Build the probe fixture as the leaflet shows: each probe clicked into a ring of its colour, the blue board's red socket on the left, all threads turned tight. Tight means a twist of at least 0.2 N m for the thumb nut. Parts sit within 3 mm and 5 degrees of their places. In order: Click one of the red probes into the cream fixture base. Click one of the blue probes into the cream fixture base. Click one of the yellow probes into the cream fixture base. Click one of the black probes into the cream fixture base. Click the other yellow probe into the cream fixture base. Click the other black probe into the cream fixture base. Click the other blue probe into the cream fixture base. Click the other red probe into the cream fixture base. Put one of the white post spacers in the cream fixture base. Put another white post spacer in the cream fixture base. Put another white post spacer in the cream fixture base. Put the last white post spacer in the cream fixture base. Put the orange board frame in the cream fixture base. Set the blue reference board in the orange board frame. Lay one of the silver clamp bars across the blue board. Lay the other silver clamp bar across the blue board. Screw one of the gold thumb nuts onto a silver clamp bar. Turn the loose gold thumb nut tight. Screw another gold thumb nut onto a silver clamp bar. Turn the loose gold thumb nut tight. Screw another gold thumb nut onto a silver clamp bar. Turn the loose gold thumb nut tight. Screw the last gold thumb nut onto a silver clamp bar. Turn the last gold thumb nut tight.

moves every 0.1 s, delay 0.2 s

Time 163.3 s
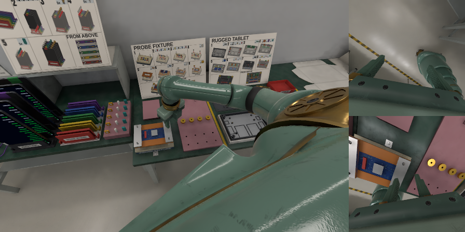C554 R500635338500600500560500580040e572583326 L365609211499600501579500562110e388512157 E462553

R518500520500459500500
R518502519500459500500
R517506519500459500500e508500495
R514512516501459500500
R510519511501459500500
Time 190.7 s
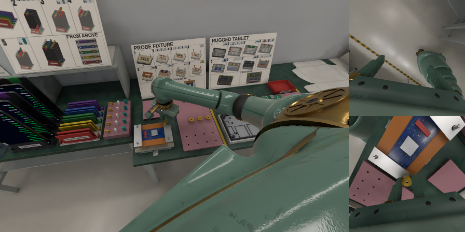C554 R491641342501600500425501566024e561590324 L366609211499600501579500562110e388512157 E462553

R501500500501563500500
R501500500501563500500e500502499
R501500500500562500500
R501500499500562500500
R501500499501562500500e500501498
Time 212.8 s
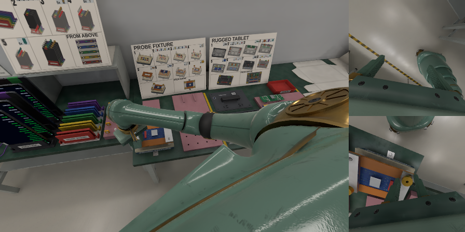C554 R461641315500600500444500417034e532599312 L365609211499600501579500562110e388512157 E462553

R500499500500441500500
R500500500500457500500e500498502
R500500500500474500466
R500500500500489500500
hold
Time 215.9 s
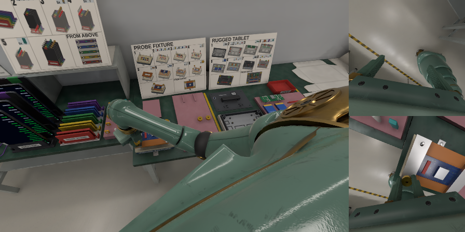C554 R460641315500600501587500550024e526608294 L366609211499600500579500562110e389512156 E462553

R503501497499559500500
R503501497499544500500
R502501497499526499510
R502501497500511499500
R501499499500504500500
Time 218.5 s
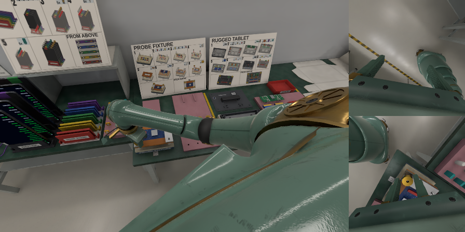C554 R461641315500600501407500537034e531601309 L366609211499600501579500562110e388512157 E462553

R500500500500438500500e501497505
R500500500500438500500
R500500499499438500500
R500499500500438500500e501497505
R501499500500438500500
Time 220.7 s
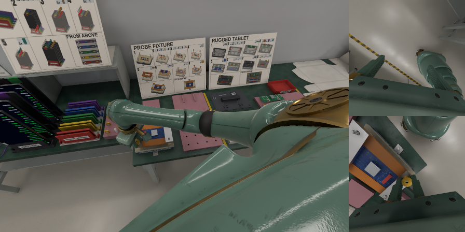C554 R461641314500600500443500418024e531599313 L365609211499600501579500562110e388512157 E462553

R501500501500562500500
R501500501501562500500e500504493
R501500501501563500500
R501500501501562500500
R502500501501563500500e499505492
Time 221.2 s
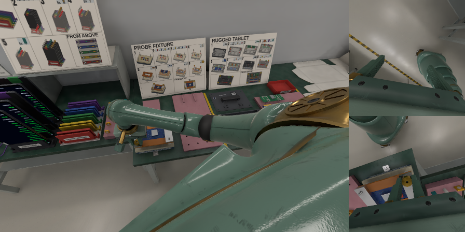C554 R460641314500600500401500515024e531601309 L366609211499600501579500562110e389512157 E462553

R502500501501562500500
R503500501501562500500e499506490
R503500500500563500500
R503500500500563500500e498506488
R503500500500563500500
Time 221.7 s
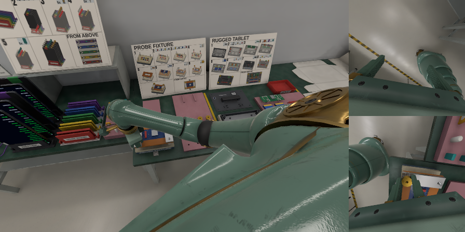C554 R460641315500600500470500596024e530604305 L366609211499600501579500562110e389512157 E462553

R504500499500562499500
R504500499500562499500e495507484
R504500498500562499500e494508480
R503500498500562499500e492507478
R503501498500562500500
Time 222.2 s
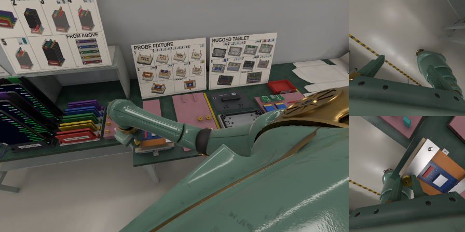C554 R460641315500600500573500568024e528607297 L366609211499600500579500562110e389512156 E462553

R503501497500563500500
R503501497499560500500
R503501497499543499500
R502501497499525499510
R502501497499512500500
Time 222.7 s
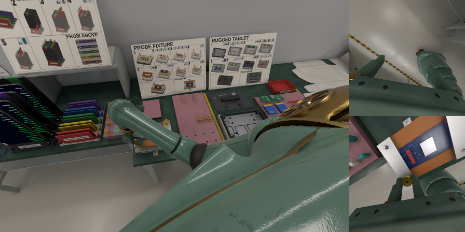C554 R460641315500600501596501473024e522609285 L366609211499600501579500562110e389512156 E462553

hold
hold
hold
hold
hold
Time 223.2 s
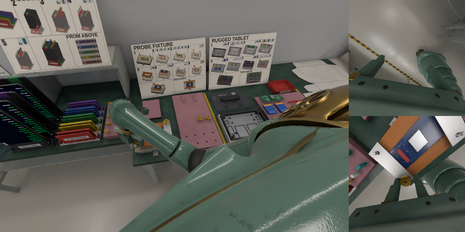C554 R461641315500600500593500463034e521609283 L366609211499600501579500562110e388512157 E462553

R500499500500475500500
R500499500500450500500e512497526
R501499501500438500500
R501500500500437500500
R500500500500438500500
R500499500499438500500
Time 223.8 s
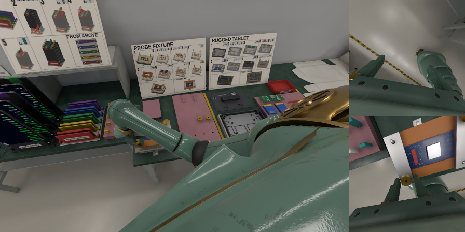C554 R461641315500600501595500530034e526608294 L365609211499600501579500562110e388512157 E462553

R500499500499438499500
R501500500500437500500
R501500500500437500500e504495512
R500499500500438500500
R499499500499438500500
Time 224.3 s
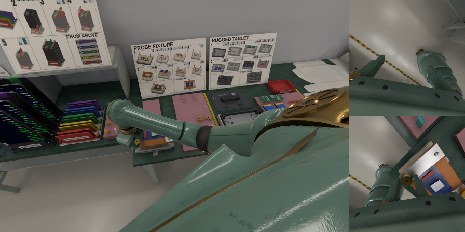C554 R461641315500600501514499599034e530604304 L365609211499600501579500562110e388512157 E462553

R500500501500437500500e502495510
R501500500500437500500
R501499499500438500500e502496507
R500499500500438500500
R500499500500437500500e501496506
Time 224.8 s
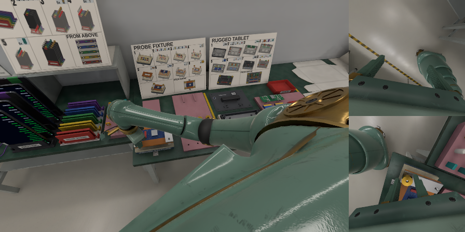C554 R461641315500600500417500556034e531602309 L365609211499600501579500562110e388512157 E462553

R500500500500438500500
R500499500500437500500
R500500500500437500500e501497505
R501500500500437500500
R501500500500438500500e501498503
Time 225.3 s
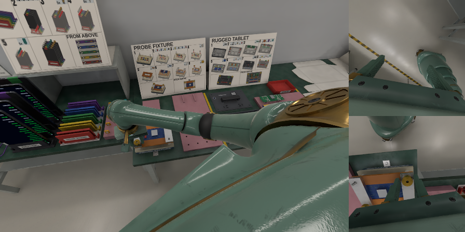C554 R461641315500600500414500450034e531599312 L365609211499600501579500562110e388512157 E462553

R500499500500438500500
R500499500500437500500
R500499500500441500500e500498504
R500500500499456500500
R500500500500474500466
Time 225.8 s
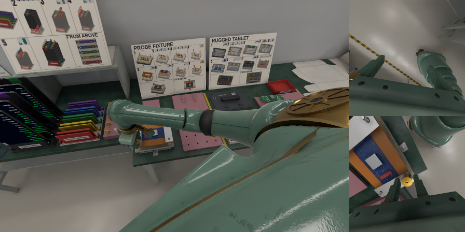C554 R461641315500600501507501400034e532598315 L365609211499600501579500562110e388512157 E462553

R500499500500489500500
hold
hold
hold
hold
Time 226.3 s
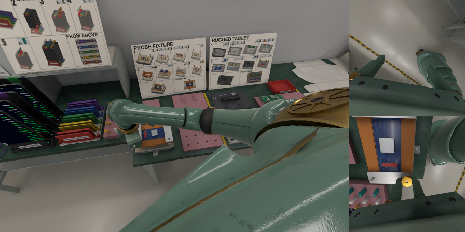C554 R461641315500600500540500408024e532598315 L366609211499600501579500562110e388512157 E462553

R500499499500525500500
R501499499500550500500e499503495
R500499499500562500500
R500499499500562500500
R500499500500562500500e499504495
R501499500500562500500
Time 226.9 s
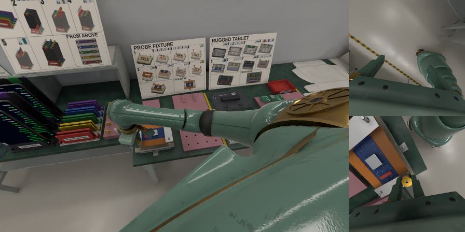C554 R461641315500600500463500407024e531599314 L365609211499600501579500562110e388512157 E462553

R501499500500563500500
R501499500500563500500e500504494
R501499500501563500500
R501499501501562500500e499505492
R502499501500562500500
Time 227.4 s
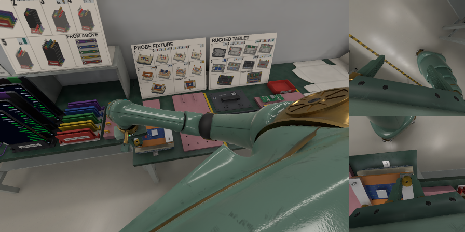C554 R461641314500600500400500493024e531601310 L366609211499600501579500562110e389512157 E462553

R502499501500562500500
R502499500501563500500e499505491
R502500500501563500500
R503500500500563500500
R503500500500563500500e498506489
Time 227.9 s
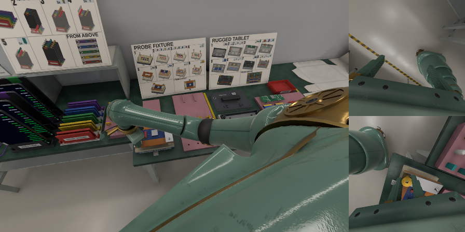C554 R460641314500600500450500586024e530603306 L366609211499600501579500562110e389512156 E462553

R503500500500563500500
R503500499500562499500
R503500499500563499500e495506484
R503500498500562499500
R503500498500563500500
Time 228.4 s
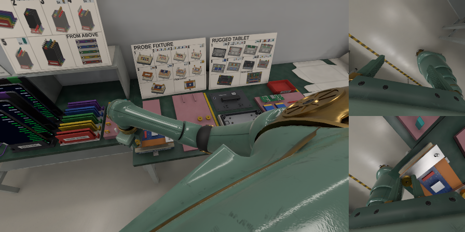C554 R460641315500600500556500583024e529606300 L366609211499600501579500562110e389512156 E462553

R503500498500562500500e492507475
R503500498500562500500
R503500497499559500500
R503500497499544500500
R502500497499526500510
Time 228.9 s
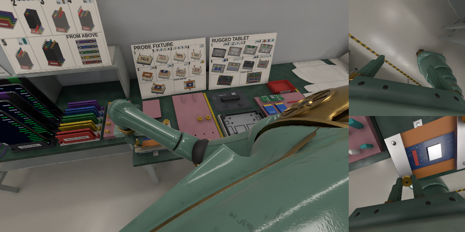C554 R460641315500600501599500487024e524609288 L366610211499600501579500562110e389512157 E462553

R502500497499511500500
hold
hold
hold
hold
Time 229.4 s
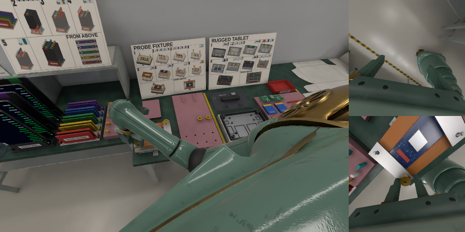C554 R461641315500600500593500463034e522609284 L365609211499600501579500562110e388512157 E462553

hold
R500500500500477500500e507499515
R500500500500453500500
R501500501500441500500
R501499501500441500500
R501499500500441500500
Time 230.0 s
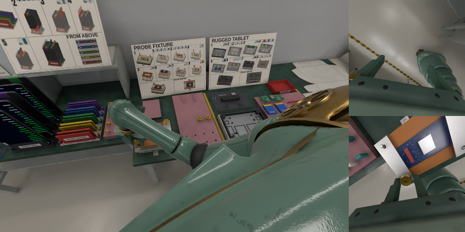C554 R461641314500600500600500505034e525609291 L365609211499600501579500562110e388512157 E462553

R500499500500441500500
R500500500499441500500
R500500500499442500500
R500499500500441500500e503495513
R500499500500441500500
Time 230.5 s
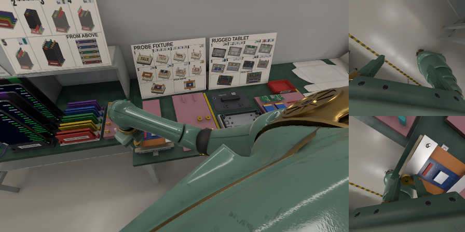C554 R461641315500600500544500590034e529605302 L365609211499600501579500562110e388512157 E462553

R500499500500442500500
R501500501500442500500e502495509
R500500500500441500500
R500500500500441500500
R500499500500441500500e501496507
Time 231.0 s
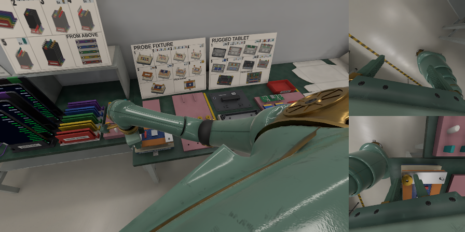C554 R461641315500600500444500583034e531602308 L366609211499600501579500562110e388512157 E462553

R500499500500442500500
R501500499500441500500
R501499500500443500500e501496505
R500499500500458500500
R500499500500475500466
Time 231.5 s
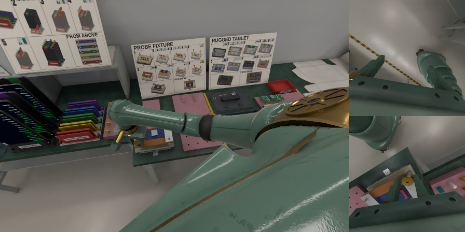C554 R461641315500600500400500492034e532600311 L366609211499600501579500562110e388512157 E462553

R500500500500489500500
hold
hold
hold
hold
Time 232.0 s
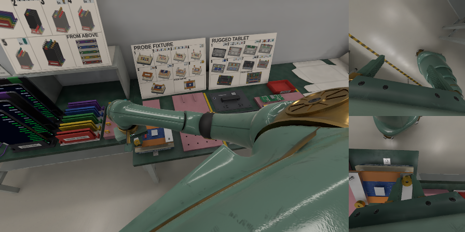C554 R460641315500600500409500460024e531600312 L365609211499600501579500562110e388512157 E462553

R501500501500524500500
R501500501500547500500e500504495
R501500501500558500500
R502500501500559500500
R502500501500560500500e499505492
R502500500500559500500
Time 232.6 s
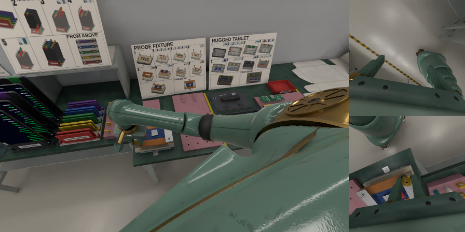C554 R460641315500600500402500521024e531601310 L366609211499600501579500562110e389512157 E462553

R502500500500560500500
R503500500500560500500e499505491
R503500500500560500500
R503501500500559500500e498506488
R503501499500560499500
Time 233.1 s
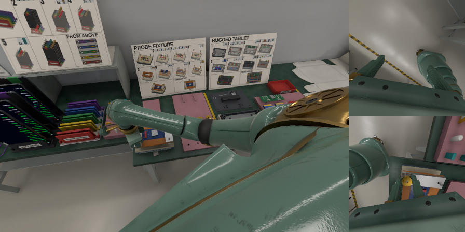C554 R460641315500600500470500595024e530603305 L366609211499600501579500562110e389512156 E462553

R503501499500560499500
R503501499500559499500e496507485
R503501499500557499500
R503501498500548499500
R503501498500538500500
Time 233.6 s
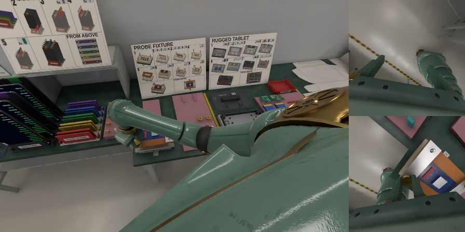C554 R460641315500600500568500574024e528606299 L366609211499600501579500562110e389512156 E462553

R503501498500533500500
R503501498499531499500
R503501498499523499500
R503501498499517499500
R501499500500500500500
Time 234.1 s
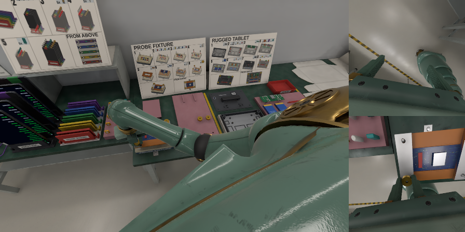C554 R460641315500600500598500521024e526608294 L366609211499600501579500562110e389512156 E462553

R501499500500495500500
hold
hold
hold
R501499499500499500511
